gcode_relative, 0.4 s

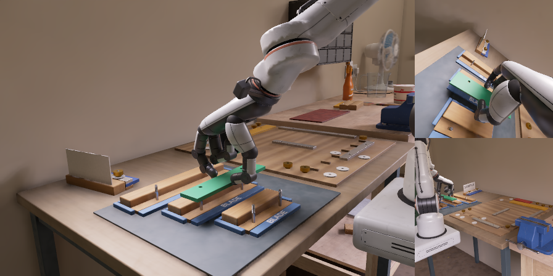R 401 344 58, -1 0 -100, 100 -1 -1, 22, tips 24 37 155, 24 97 156, 9 64 89, -14 61 79, -31 59 72. Camera -38 858 317, 67 -71 -24, -73 -68 -4

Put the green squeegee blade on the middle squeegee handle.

G91 G1 X-0.2 Y0.2 Z-6.8 A0.0 B0.0 C0.0 S7.3
